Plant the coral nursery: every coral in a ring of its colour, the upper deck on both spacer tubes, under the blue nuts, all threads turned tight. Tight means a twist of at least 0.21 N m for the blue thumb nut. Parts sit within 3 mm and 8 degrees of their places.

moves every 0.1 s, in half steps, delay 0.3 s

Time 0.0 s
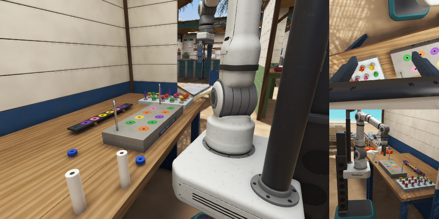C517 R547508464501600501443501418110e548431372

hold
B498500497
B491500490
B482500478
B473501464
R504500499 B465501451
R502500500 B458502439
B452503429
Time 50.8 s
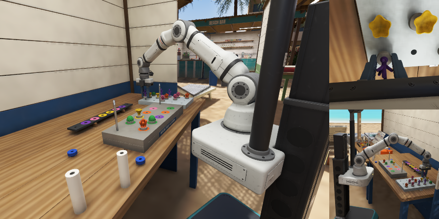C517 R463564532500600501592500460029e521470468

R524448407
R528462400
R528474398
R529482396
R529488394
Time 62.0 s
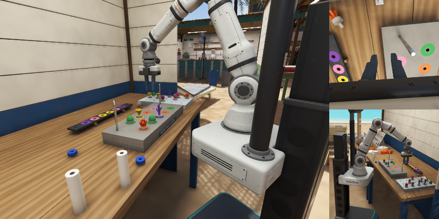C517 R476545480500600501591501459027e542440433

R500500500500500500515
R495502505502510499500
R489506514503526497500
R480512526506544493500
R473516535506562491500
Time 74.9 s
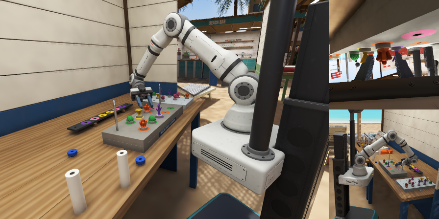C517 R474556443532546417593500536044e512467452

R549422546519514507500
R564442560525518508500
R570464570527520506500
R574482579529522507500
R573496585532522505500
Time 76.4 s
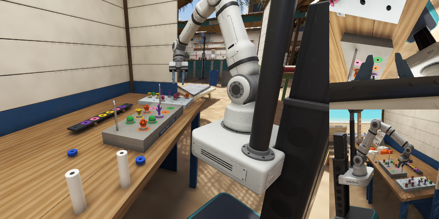C517 R520542500494594465599500484044e557440447

R547534606531522491500
R540532600529520490500
R530528581523516491500
R521518558518512494500
R509510531
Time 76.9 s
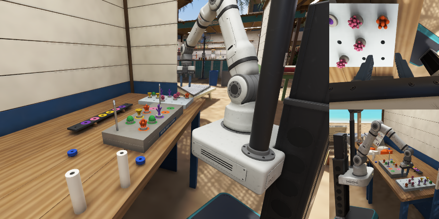C517 R532549524496599490594500467044e560442453

R502504511504502499500
hold
hold
R500512500
R500528500
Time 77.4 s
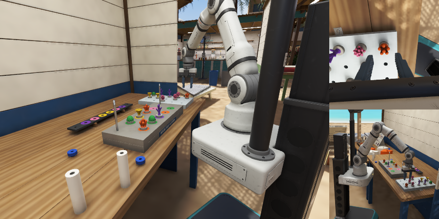C517 R536553534500600501592501460044e560445458

R498550500
R498562500
R498560500
R500550500
R500538498
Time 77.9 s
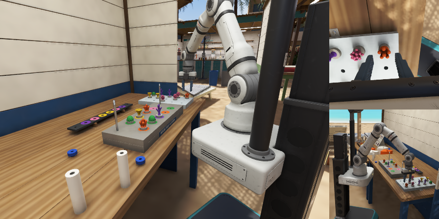C517 R536562534500600501592500460044e558448463

R500528498
R500514500
hold
R500500500
R500500500500500500484
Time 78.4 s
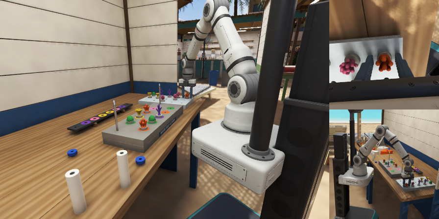C517 R535571534500600501592501460044e557451467

hold
hold
hold
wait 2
R500498500500500500497
hold
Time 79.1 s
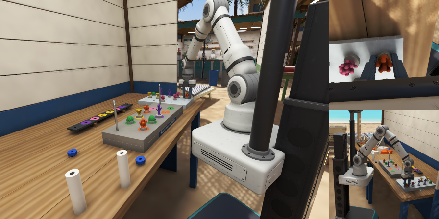C517 R535571534500600501592500460030e557451467

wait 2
R500482500
R499462498
R496440489
R489430475
R479430448
R468440425
R462454409
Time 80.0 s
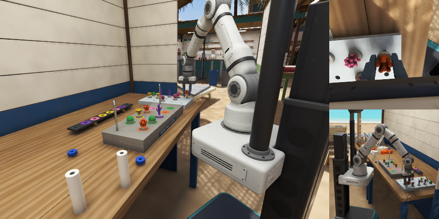C517 R535563533500600501592501460030e558446460

R459468402
R458478400
R458484400
R458490398
R458494398498500500500
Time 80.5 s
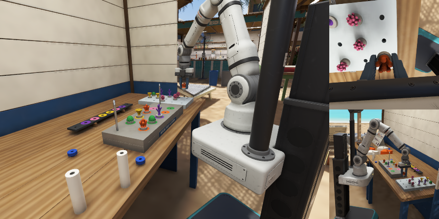C517 R526550512500600501592501460030e559437441

R456496397
R456498397
R456500397
R456502397
R456504399
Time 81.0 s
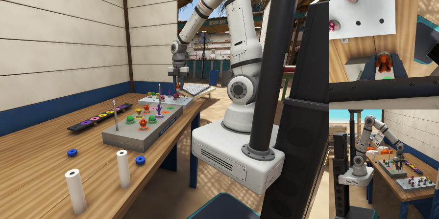C517 R514548485500600501592500460030e562433425

R458506400
R458508400
R458506406
R466506424
R477504447
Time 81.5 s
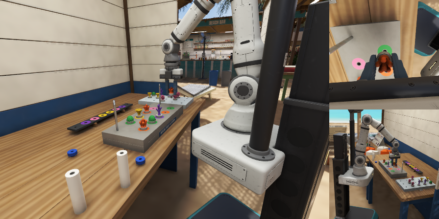C517 R504548461500600501592500460030e563432418

R488504473
hold
hold
hold
R500514500
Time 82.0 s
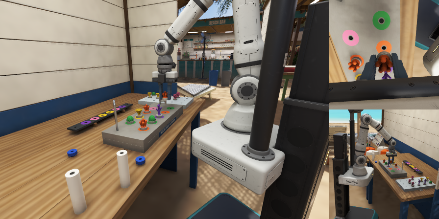C517 R496550444500600501592501460030e562432415

R500532502
R498546501
R498550500
R500544498
R500534500
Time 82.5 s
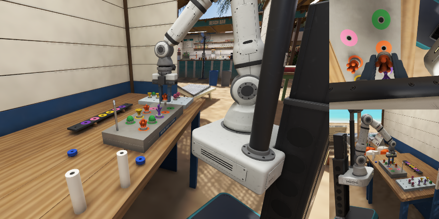C517 R496554444500600500592501460030e558433417

R500528500
R500524500
R500516500
hold
hold
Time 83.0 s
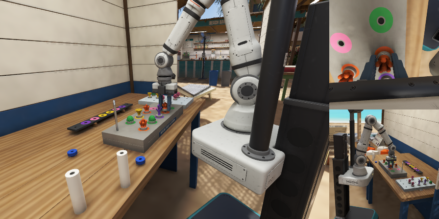C517 R496564444500600500592501460030e551435420

R500500500500500500514
hold
hold
hold
hold
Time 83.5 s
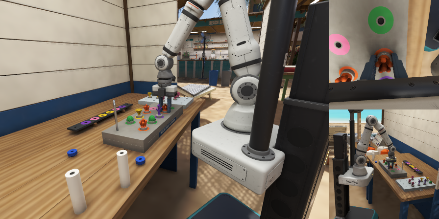C517 R496566444499600500592501460037e550435420

hold
R500482500
R500460502
R503430505
R506412512
R511408531
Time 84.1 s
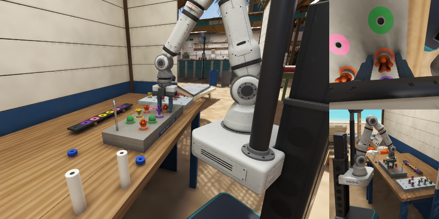C517 R496565444499600500592501460044e551435420

R516416553
R517436578
R517458592
R515482602
R512498608
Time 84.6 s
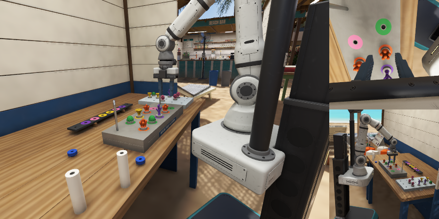C517 R499542452499600500592501460044e567431415

R505510608
R499518609
R491526607
R486532604
R480536602
